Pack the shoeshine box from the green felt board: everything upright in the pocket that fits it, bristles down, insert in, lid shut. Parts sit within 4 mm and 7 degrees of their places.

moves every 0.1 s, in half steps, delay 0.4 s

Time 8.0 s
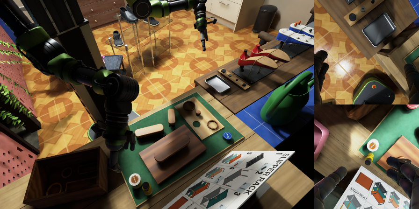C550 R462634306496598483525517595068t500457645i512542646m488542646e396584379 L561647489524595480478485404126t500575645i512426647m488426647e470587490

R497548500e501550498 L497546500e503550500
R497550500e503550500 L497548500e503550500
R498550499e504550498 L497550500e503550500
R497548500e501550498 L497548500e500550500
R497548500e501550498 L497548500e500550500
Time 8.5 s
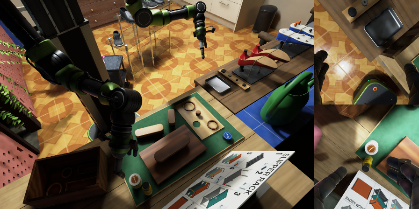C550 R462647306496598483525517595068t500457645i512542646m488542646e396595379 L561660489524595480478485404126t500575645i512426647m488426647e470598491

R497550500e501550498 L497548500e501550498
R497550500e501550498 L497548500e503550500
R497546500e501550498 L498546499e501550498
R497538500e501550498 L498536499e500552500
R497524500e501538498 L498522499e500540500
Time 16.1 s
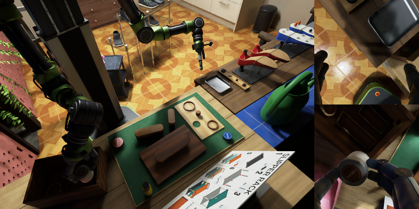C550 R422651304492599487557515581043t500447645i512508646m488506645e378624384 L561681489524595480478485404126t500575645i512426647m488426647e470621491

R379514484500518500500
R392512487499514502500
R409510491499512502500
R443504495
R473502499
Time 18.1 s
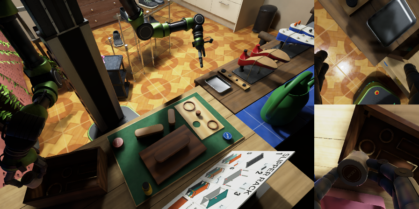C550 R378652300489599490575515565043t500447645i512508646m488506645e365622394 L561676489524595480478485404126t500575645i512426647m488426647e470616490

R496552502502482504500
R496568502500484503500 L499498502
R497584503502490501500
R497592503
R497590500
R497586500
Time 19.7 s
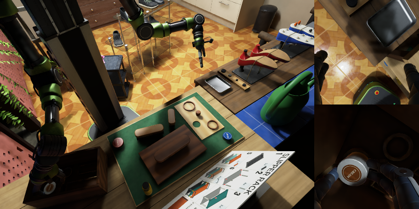C550 R378686300488599490567515572042t500447645i512508646m488506645e363622397 L561676489524595480478485404126t500575645i512426647m488426647e470616491

Rt500485497i500505499
Rt500490499i500505501m500506501
Rt500497501i500502501m500502501
Rt500502503m500500501
Rt500504504i500499501
hold
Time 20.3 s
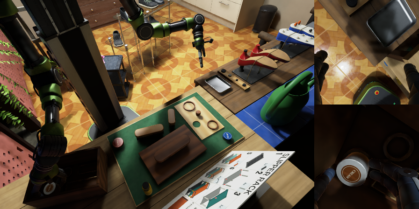C550 R378686300488599490567515572059t500435643i512512645m488512645e363622397 L561676489524595480478485404126t500575645i512426647m488426647e470616491

hold
Rt500500499
Rt500499498
hold
hold
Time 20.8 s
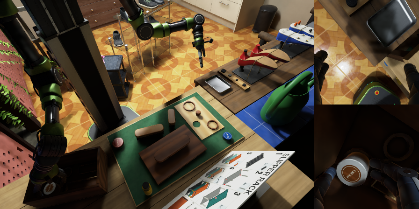C550 R378686300488599490567515572058t500437648i512513646m488513646e363622397 L561676489524595480478485404126t500575645i512426647m488426647e470616491

hold
R499478502
R500454500
R500424500
R499404502
R505388507497496500500
R516386515496492499500
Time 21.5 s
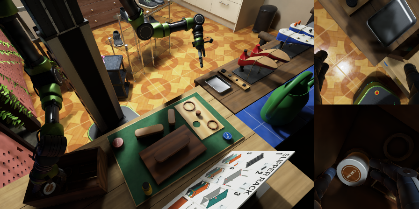C550 R378686300488599490567515572059t500437646i512513646m488513646e363622398 L561676489524595480478485404126t500575645i512426647m488426647e470616491

R542404534490486497500
R568430555487480494500
R587460570485476493500
R596482578485472490500
R601498579485470490500
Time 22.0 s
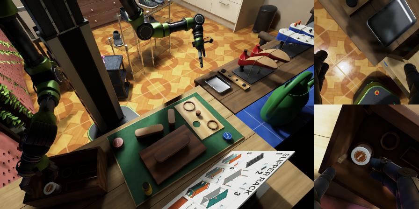C550 R379665301489599488566516573059t500437646i512513646m488513646e362622399 L561676489524595480478485404126t500575645i512426647m488426647e470616490

R601506579486468489500
R601512579490466490500
R601514579493464489500
R602516577496464489500
R602516577498464490500
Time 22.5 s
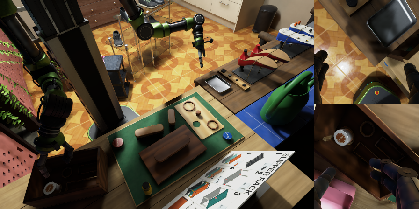C550 R398656314496597476553523582059t500437646i512513646m488513646e356622408 L561676489524595480478485404126t500575645i512426647m488426647e470616490

R602516577502462494500
R602516577505462497500
R603516576507462501500
R605514577509464502500
R605514577511466506500
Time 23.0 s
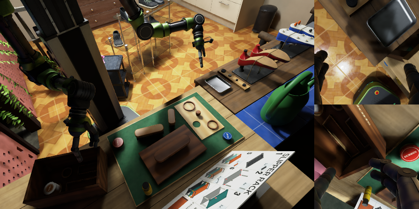C550 R421658331509595470532526591059t500437646i512513646m488513646e349621409 L561676489524595480478485404126t500575645i512426647m488426647e470616490

R605514577511466509500
R603514576511468514500
R603516576510470516500
R602522575512472517500
R594530571510476516500
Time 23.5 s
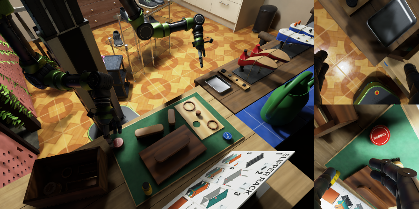C550 R444661347515596478506521597059t500437646i512513646m488513646e355622403 L561676489524595480478485404126t500575645i512426647m488426647e470616490

R576542556509482515500
R553548540506488512500
R528536523
hold
R500504503
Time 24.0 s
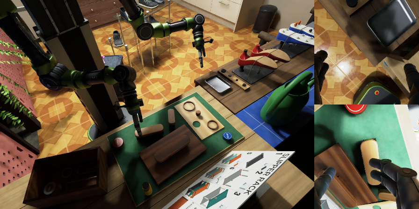C550 R467666363507599488482513598059t500437646i512513646m488513646e375621399 L561676489524595480478485404126t500575645i512426647m488426647e470616490

hold
hold
hold
Ri500507500m500506500
hold
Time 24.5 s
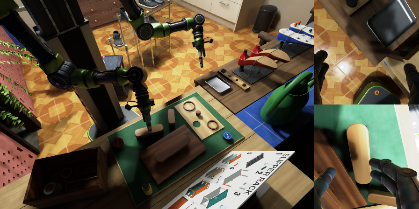C550 R475673368502600491477509597059t500437646i512513646m488513646e383620399 L561676489524595480478485404126t500575645i512426647m488426647e470616490

Rm500506500
hold
hold
hold
hold
hold
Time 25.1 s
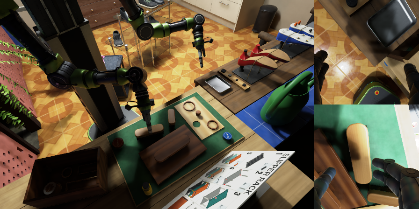C550 R475673368502600491477509597064t500437646i512519646m488518646e383620399 L561676489524595480478485404126t500575645i512426647m488426647e470616490

hold
R497518500502498501500
R496536499
R494552501
R496558499
R497554500
R497544500501500498500
R497526500
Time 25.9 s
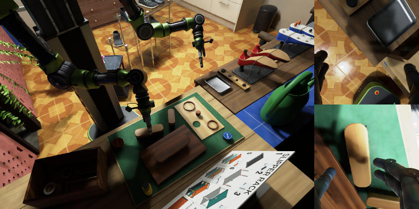C550 R474677368502600492476509597066t500437646i512520646m488520647e383620399 L561676489524595480478485404126t500575645i512426647m488426647e470616490

hold
hold
hold
Rt500508500i500495501m500494500
Rt500509501i500490498m500490498
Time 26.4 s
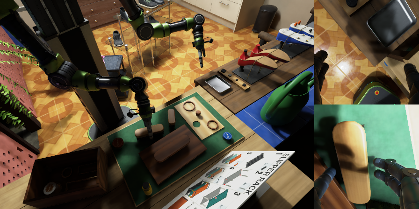C550 R474687368502600492476508597066t500437646i512520646m488520647e384619399 L561676489524595480478485404126t500575645i512426647m488426647e470616490

Rt500509500i500490497m500490497
Rt500507499i500489496m500490496
Rt500505499i500491497m500491497
Ri500492498m500492498
Rt500504500i500492497m500492498
Rt500507500i500491497m500492498
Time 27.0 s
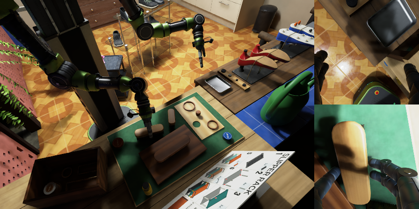C550 R474687368502600492476508597048t500446646i512511645m488511645e384619399 L561676489524595480478485404126t500575645i512426647m488426647e470616490

Rt500510501i500490496m500491497
Rt500514501m500490496
Rt500516501i500489494m500489494
Rt500518500
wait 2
R497478500
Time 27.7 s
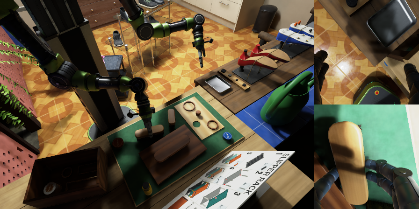C550 R474687368502600492476508597041t500446645i512504644m488504644e384619399 L561676489524595480478485404126t500575645i512426647m488426647e470616490

R496454499
R491424492498500499500
R481406485497500500500
R461398469496500499500
R444402455496502499500
R427416438496502499500
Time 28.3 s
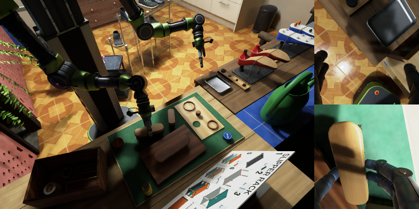C550 R474682368502600492476508597040t500447645i512504643m488504644e383620399 L561676489524595480478485404126t500575645i512426647m488426647e470616490

R416432429494502501500
R408448423493502499500
R406460419493502499500
R403470416493502499500
R401476415493502499500
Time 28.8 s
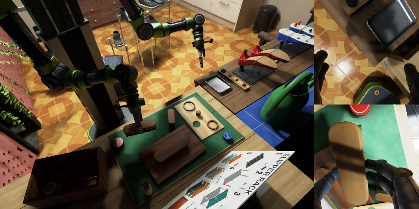C550 R464662359503599489477511597040t500447645i512504643m488504644e375621399 L561676489524595480478485404126t500575645i512426647m488426647e470616490

R400480417491502498500
R400482417491502498500
R400482417493502499500
R401482415493502499500
R401484415493502499500
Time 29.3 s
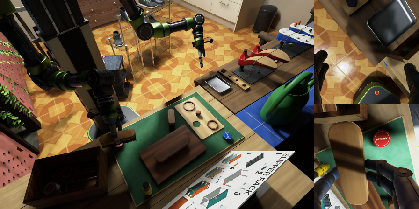C550 R443654342504599485478516596040t500447645i512504643m488504644e362622401 L561676489524595480478485404126t500575645i512426647m488426647e470616491

R401486415493502499500
R401492415493502499500
R405502420493502499500
R420522433
R441536452
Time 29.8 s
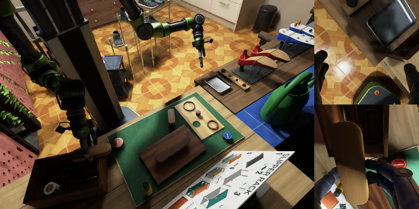C550 R422651324505598480479520596040t500447645i512504643m488504644e354622408 L561676489524595480478485404126t500575645i512426647m488426647e470616491

R466530472
R483516489
hold
hold
hold
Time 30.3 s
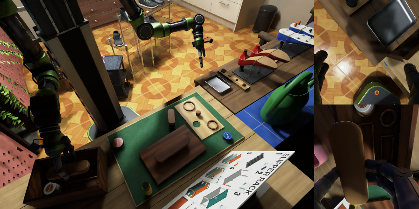C550 R404654309505597478480523595040t500447645i512504643m488504644e355621411 L561676489524595480478485404126t500575645i512426647m488426647e470616491

R499516502498502499500
R499536502
R499556502
R499564502
R497574500
R497578500
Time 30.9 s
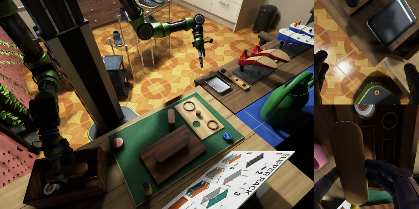C550 R403656309505597477481524595040t500447645i512504643m488504644e355621412 L561676489524595480478485404126t500575645i512426647m488426647e470616491

R497574500498500499500
R497566500
R497554503
R497542503
R497524500
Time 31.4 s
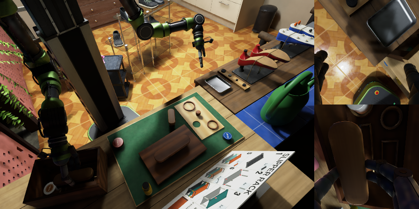C550 R404671309505597477481524595040t500447645i512504643m488504644e355621413 L561676489524595480478485404126t500575645i512426647m488426647e470616491

R498510499
hold
R497500500
hold
hold
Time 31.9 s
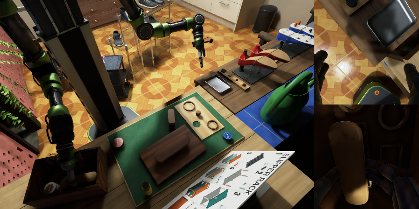C550 R404682309505597476481524595040t500447645i512505643m488504644e355621413 L561676489524595480478485404126t500575645i512426647m488426647e470616491

R497510500
R497520500503500500500
R498526499
R498522499
R498514499
hold
R499500502
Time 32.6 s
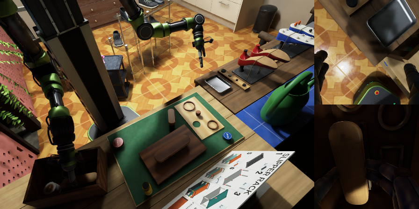C550 R403684309505597476481524595040t500447645i512504643m488504644e355621413 L561676489524595480478485404126t500575645i512426647m488426647e470616491

Rt500505501i500494497m500494497
Rt500508501i500491495m500491495
Rt500511501i500489494m500489494
Rt500515500
Rt500518500i500489494m500489494
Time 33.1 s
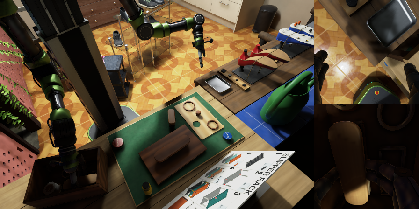C550 R404687309505597477481523595040t500447645i512504643m488504643e355621412 L561676489524595480478485404126t500575645i512426647m488426647e470616491

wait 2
R498500499t500494500i500507501m500507501
Rt500490500
Rt500490499
Rt500494499i500508501m500508501
Rt500502500i500509502m500509502
Rt500507500i500507502m500507502
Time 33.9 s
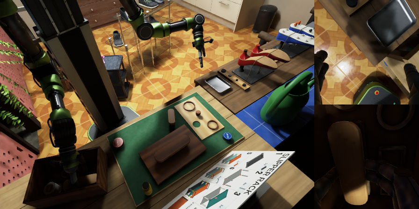C550 R404687309505597477481523595042t500445645i512504643m488504643e355621412 L561676489524595480478485404126t500575645i512426647m488426647e470616491

Rt500509500
Rt500505500
Rt500504500
Rt500502501
hold
